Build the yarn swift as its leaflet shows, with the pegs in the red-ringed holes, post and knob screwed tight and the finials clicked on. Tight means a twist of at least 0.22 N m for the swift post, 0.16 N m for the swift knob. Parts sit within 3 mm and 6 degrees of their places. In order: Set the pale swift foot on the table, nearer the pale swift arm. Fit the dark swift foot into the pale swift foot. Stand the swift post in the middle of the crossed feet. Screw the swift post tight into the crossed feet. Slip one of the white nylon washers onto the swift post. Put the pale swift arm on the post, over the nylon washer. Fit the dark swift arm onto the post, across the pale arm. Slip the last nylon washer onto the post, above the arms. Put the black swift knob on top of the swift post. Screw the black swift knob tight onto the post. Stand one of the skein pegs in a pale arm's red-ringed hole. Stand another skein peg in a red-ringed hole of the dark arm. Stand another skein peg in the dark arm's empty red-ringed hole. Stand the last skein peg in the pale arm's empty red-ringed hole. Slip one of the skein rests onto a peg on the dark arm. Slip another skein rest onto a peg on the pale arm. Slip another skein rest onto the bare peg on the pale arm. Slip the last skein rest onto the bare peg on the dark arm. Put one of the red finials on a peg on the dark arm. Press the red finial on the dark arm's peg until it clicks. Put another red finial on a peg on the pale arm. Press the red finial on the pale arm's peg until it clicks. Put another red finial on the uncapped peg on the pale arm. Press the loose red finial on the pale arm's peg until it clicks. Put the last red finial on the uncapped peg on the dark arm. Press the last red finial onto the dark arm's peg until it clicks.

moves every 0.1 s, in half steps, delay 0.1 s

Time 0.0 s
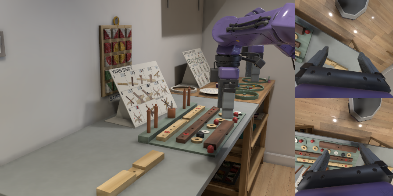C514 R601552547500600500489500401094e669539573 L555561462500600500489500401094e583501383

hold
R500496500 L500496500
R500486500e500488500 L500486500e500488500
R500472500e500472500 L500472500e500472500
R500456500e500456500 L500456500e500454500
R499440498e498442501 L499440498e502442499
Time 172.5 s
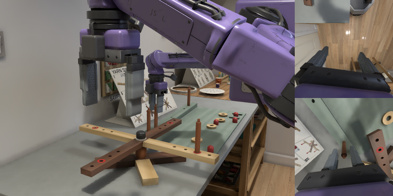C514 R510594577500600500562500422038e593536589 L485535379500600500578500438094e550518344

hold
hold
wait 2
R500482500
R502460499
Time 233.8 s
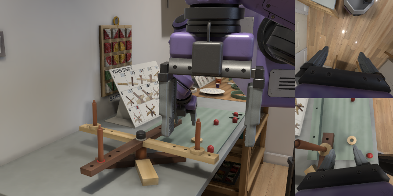C514 R542596543519582554594500467056e545507585 L520535346500600500595500468094e594518335

R564560556e561534536
R540538536e540520522
Re522512510
hold
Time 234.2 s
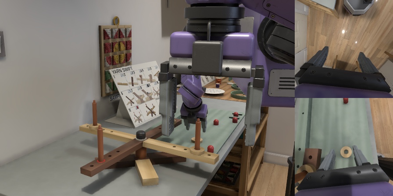C514 R552605551520582553593500464056e553511589 L520535346500600500595500468094e594518335

hold
hold
hold
R500520500
R498538501
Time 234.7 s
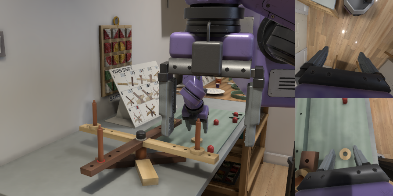C514 R552606552520582553593500464056e553512589 L520535346500600500595500468094e594518335

R498556501
R500560500499502498500e480534483
R500546500
R500528500500500500500
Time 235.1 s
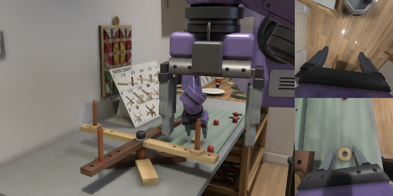C514 R552612552521582553593500463056e550515587 L520535346500600500595500468094e594518335

hold
R502504499500500500460
R500500500500500500460
R500500500500500500460
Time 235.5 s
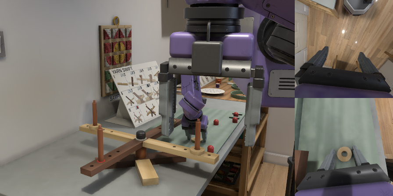C514 R552616552521582553593500463045e549517586 L520535346500600500595500468094e594518335

R500500500500500500490
R500500500500500500490
R500500500500500500490
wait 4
R498484499
R491466492500498500500
R470444469500490500500
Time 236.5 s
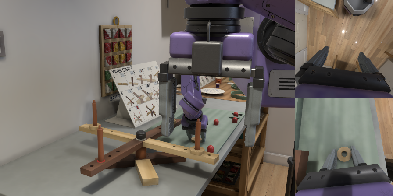C514 R552614552521582553593500463045e549516587 L520535346500600500595500468094e594518335

R446432443500480500500e452472470
R423424420500472500500
R410424407500468500500
R405424403500468500500e414462421
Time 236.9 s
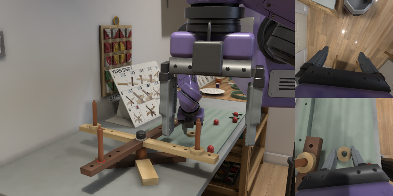C514 R542604542515582555597500474045e541511581 L520535346500600500595500468094e594518335

R404426401500466500500e420458417
R404428399500466500500e427464415
R403430397500466500500e434460409
R403434395500466500500e442466409
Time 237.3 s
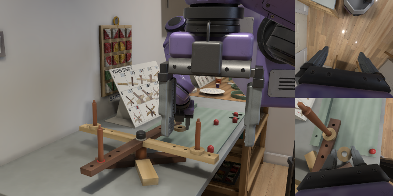C514 R530594530506582557599500489045e531507572 L520535346500600500595500468094e594518335

R400436394500464500500e449468411
R400438392500464500500e456472415
R398440392500464500500e462478413
R397444390500464500500e467484414
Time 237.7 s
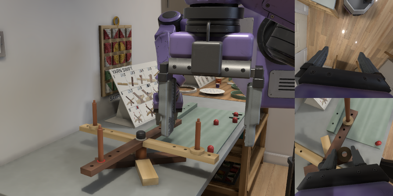C514 R513584512495582557600500509045e521501555 L520535346500600500595500468094e594518335

R397446390498464501500e472494419
R397448388498462501500e476498419
R397450388499462502500e480506416
R397450388499462502500e484508415
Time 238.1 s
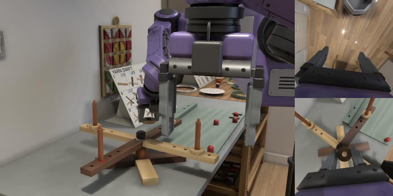C514 R497576496485582555596499527045e517500543 L520535346500600500595500468094e594518335

R395450389501462502500e487518418
R395450389499462502500
R395452389500462500500
R395458389499462502500e497530411
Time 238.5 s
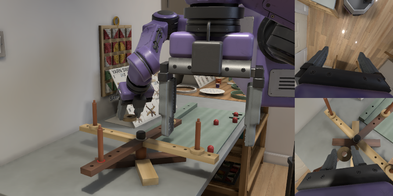C514 R483569481476582552590499543045e516501533 L520535346500600500595500468094e594517335

R400466394499464502500e503540410
R415486410499470502500
R435504434499476502500
R459512460
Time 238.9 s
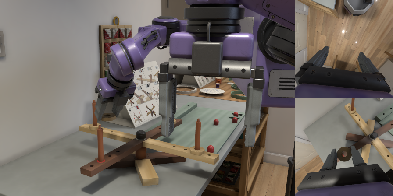C514 R468565465467582547581499559045e516507517 L520535346500600500595500468094e594518335

hold
hold
hold
hold
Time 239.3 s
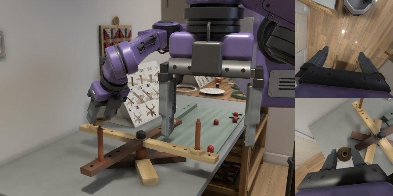C514 R465566462465582545579500562045e516509515 L520535346500600500595500468094e594518335

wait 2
R499512502
R499524502
R499542502
R501556502e503532495
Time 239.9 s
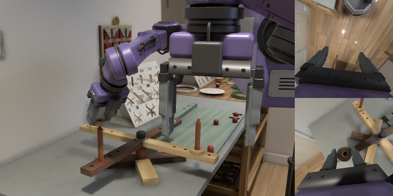C514 R465567463464582545579500562045e516510515 L520535346500600500595500468094e594518335

R500578500e508550491
R500598500e511558486
R500612500e514560483
R500616500500498500500e517560480
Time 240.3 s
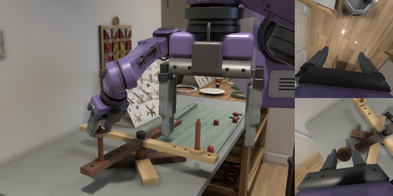C514 R465579463465582545579500561045e518518513 L520535346500600500595500468094e594518335

R500598500e515550481
R500576500e514540485
R502546499
R502524499
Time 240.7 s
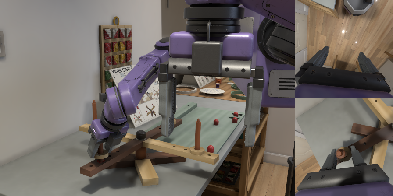C514 R465592463465582545579499562045e519524510 L520535346500600500595500468094e594518335

hold
hold
hold
hold
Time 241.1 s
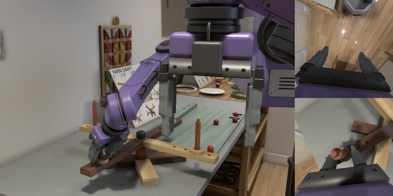C514 R465595463464582545578500562045e520525510 L520535346500600500595500468094e594518335

R501500502500500500511
hold
hold
R500500500
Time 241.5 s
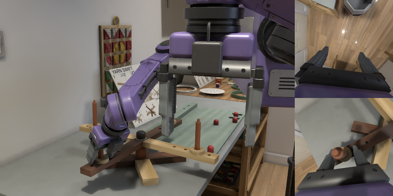C514 R465595463464582545578500562056e520525510 L520535346500600500595500468094e594518335

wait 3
R500482500
R501458502
R501420504500502500500
R504386505e481442528
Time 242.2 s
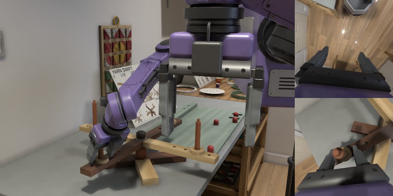C514 R465593463464582545578500562056e519523511 L520535346500600500595500468094e594518335

R508364514499506498500e480428539
R517356530498510499500e479422548
R536376560495522497500e481420570
R554406591492534494500e486422596
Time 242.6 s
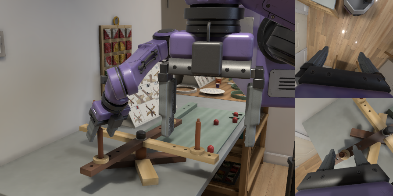C514 R466576464465582545579500561056e517515516 L520535346500600500595500468094e594518335

R570444617491542492500e496430616
R578472633489548491500e505438624
R585490640489552491500e516450633
R587498641488554493500e527456636
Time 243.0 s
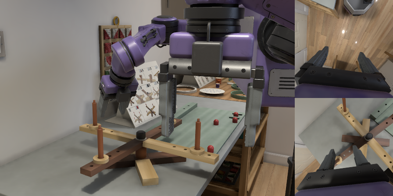C514 R476565481477586546590501543056e516502536 L520535346500600500595500468094e594518335

R589500641488554493500e538466639
R589502641486554494500e552470643
R589502641486554494500e565478644
R588502639486554496500e576486640
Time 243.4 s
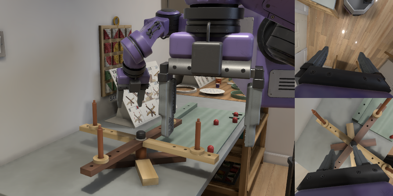C514 R489565501491589544598501518056e523498557 L520535346500600500595500468094e594518335

R588502637486554496500e590494636
R586502637487554498500e606498634
R586502637485554500500e627506634
R586502637485554500483e643512627
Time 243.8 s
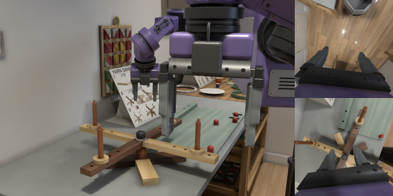C514 R500565519501592539600501495056e533497573 L520535346500600500595500468094e594518335

R585500636486554502500e656516613
R583502636486554502500e671524600
R583508634487552504500
R582516632487552504500
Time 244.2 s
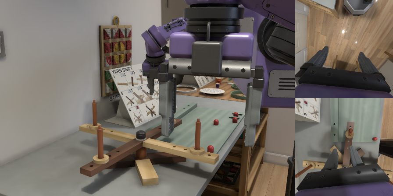C514 R514565541510595528594501465039e562500594 L520535346500600500595500468094e594518335

R587532627487550506500
R593546619489550505500
R600560606490548507500
R608568598492548507500
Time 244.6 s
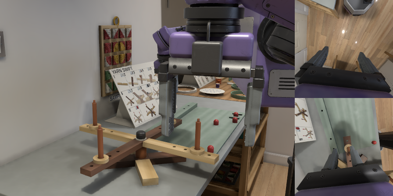C514 R527569560513597518582500442039e590507599 L520535346500600500595500468094e594518335

R612572590492546507500
R613572586492546509500
R613572586492546509500
R612572584493546510500
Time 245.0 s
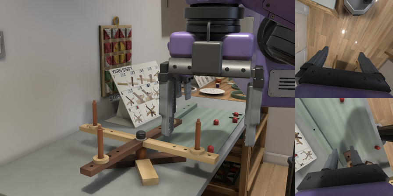C514 R541578572513599511568500426039e611511595 L520535346500600500595500468094e594518335

R612572584493546510500
R612572584495544510500
R612572584495544512500e603502410
R610574585495544512500e579478427
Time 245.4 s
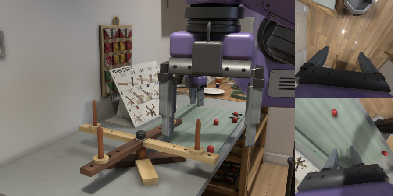C514 R557589584509599504549499413039e634515582 L520535346500600500595500468094e594518335

R611574586497546511500e556452448
R606570586497544511500e535438469
R592556573499538511500e518442484
R571542558500528508500e507452494
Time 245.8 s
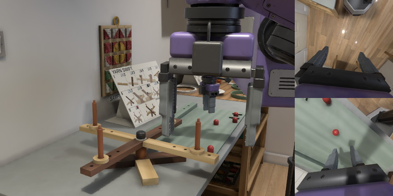C514 R575601598503600500525499403039e644508572 L520535346500600500595500468094e594518335

R544524537502518506500e503468497
hold
hold
R503502503
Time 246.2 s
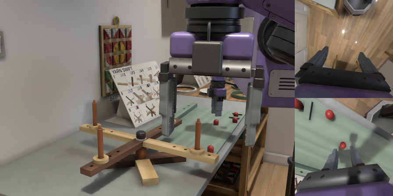C514 R582606603500600500515500401039e645504571 L520535346500600500595500468094e594518335

hold
hold
R500512500e491492511
R498526501e476488526
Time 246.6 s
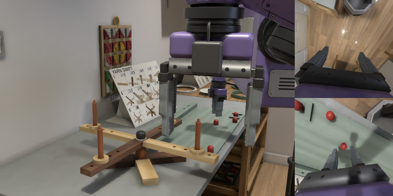C514 R583606604500600500515500401039e645504572 L520535346500600500595500468094e594518335

R498546501
R499558502
R501556502
R501546502
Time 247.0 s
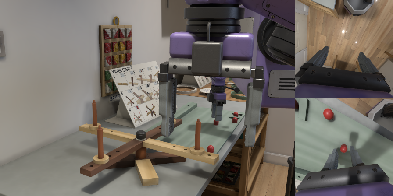C514 R582612604500600500515500401039e641503575 L520535346500600500595500468094e594518335

R502530499
hold
hold
R500502500500500500461
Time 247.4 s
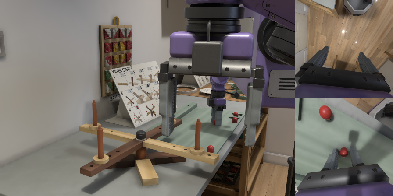C514 R583617604500600500515500401039e639506578 L520535346500600500595500468094e594518335

R500500500
hold
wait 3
R498482499
R491462492500498500500
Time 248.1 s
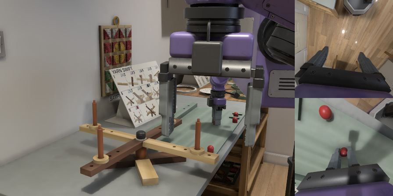C514 R583617604500600500515500401023e639506578 L520535346500600500595500468094e594518335

R467436474500492500500e513474488
R442418450500484500500e503474495
R417410430500476500500e490476507
R401410418500472500500e478482519
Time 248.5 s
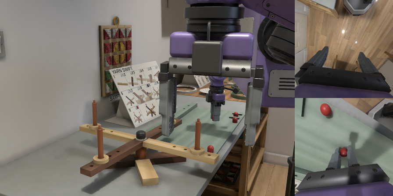C514 R579610601500600500517500402023e640503576 L520535346500600500595500468094e594518335

R395412412499470498500
R390414409500470500500
R392414407499470498500
R392414407498470501500
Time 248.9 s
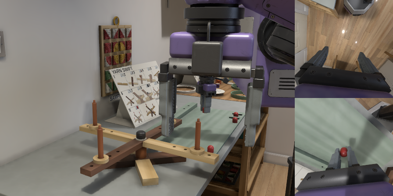C514 R562595588500600500533500406023e635500581 L520535346500600500595500468094e594518335

R392412407498470501500
R392412407498468501500
R393412404500468500500
R394414402500468500500
